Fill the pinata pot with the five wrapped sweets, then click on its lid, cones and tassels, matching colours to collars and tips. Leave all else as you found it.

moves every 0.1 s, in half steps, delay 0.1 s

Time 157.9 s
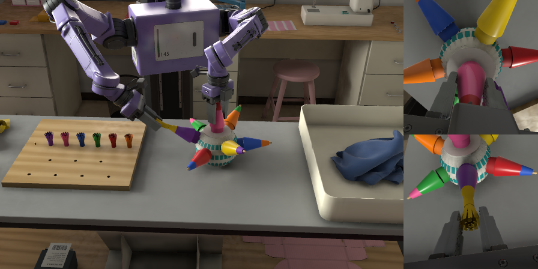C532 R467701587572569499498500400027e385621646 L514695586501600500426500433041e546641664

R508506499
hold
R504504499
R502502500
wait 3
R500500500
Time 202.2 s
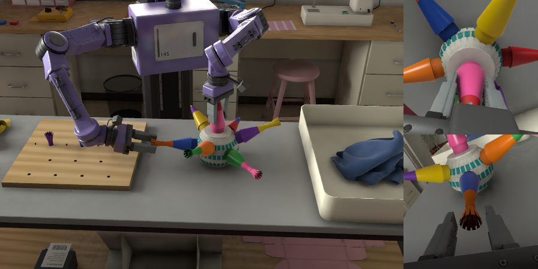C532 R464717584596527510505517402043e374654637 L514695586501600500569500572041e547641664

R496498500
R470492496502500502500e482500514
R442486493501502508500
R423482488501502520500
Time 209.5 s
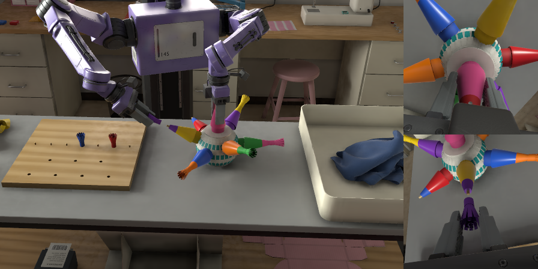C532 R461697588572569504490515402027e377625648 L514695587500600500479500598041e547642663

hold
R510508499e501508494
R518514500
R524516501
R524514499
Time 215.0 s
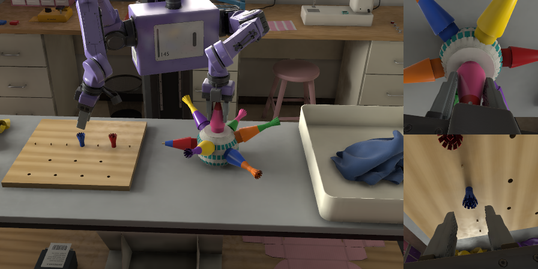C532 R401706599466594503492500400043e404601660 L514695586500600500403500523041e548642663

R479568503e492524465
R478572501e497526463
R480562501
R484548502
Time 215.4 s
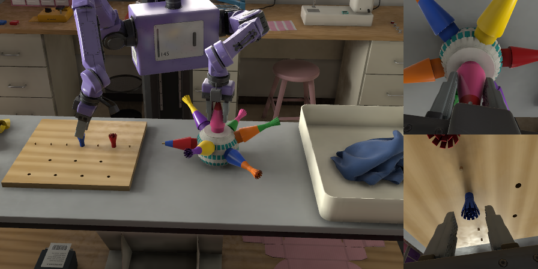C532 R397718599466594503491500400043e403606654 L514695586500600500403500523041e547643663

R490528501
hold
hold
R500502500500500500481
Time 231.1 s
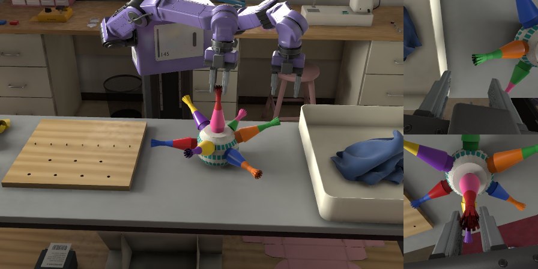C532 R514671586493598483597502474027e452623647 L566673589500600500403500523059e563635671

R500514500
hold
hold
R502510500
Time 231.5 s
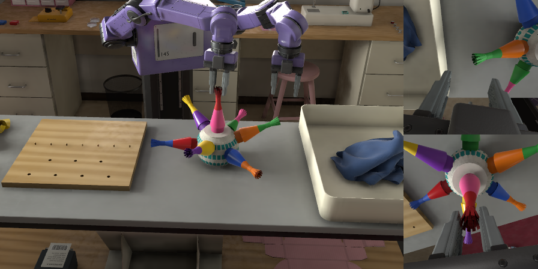C532 R514671586493598482597502474027e451623647 L566673589500600500403500523059e563635671

R502506500
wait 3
R500500500
R500496500
R500494500
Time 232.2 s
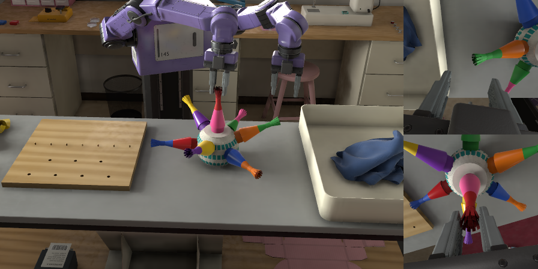C532 R514671586493598483597502474027e452623647 L566673589500600500403500523059e563635671

hold
hold
hold
R500494502500500500528
hold
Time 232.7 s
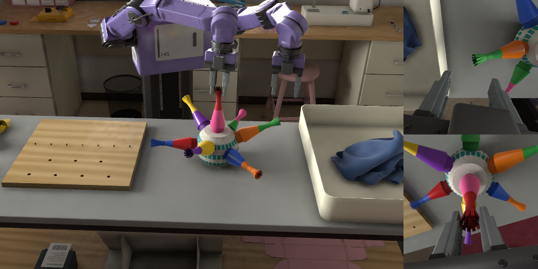C532 R514671586493598483597503474030e452623647 L567673589500600500403500523059e563635671

R500498502
hold
R500486502e498504498
R499458508e502498502
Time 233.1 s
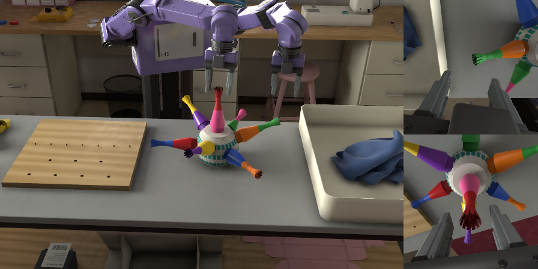C532 R514670586493598483597503474055e452623647 L566673589500600500403500523059e563635671

R476444511
R440452511
R404474506
R384492496
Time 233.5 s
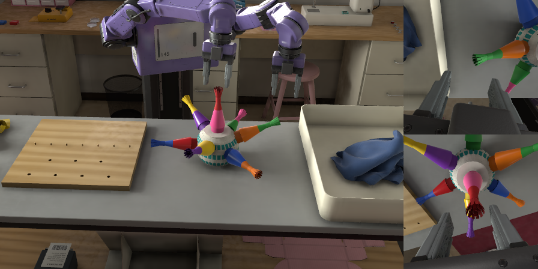C532 R509663588493598483597503474055e444617648 L567673589500600500403500523059e563635671

R379506487e387456498
R385516482e396472495
R398518481e408484495
R409516483
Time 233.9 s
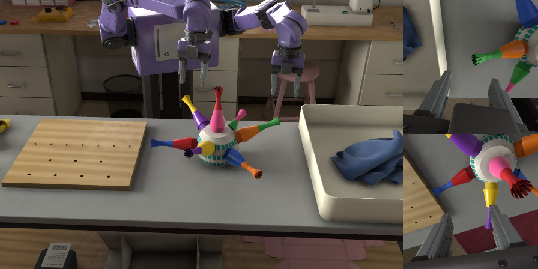C532 R490664585493598483597502474055e426610647 L566673589500600500403500523059e563635671

R431510489
R458506495
hold
hold
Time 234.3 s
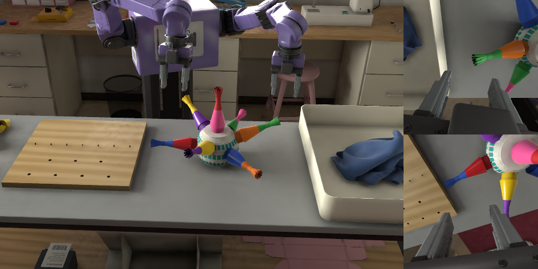C532 R479665583493598483597502474055e419609647 L566673589500600500403500523059e563635671

hold
hold
hold
hold
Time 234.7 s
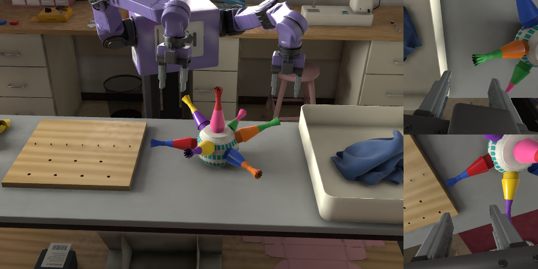C532 R479666583493598483597503474055e419609647 L566673589500600500403500523059e563635671

hold
hold
hold
hold
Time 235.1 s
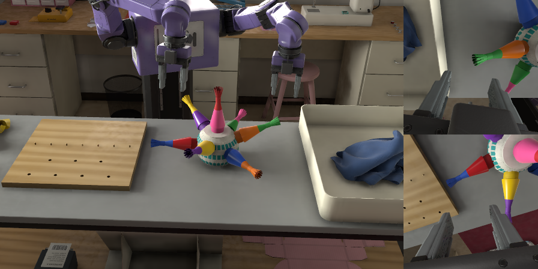C532 R479666583493598483597503474055e419609647 L566673589500600500403500523059e563635671

hold
hold
hold
hold
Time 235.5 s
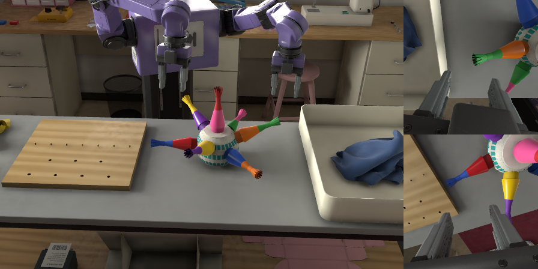C532 R479666583493598483597503474055e419609647 L566673589500600500403500523059e563635671

done
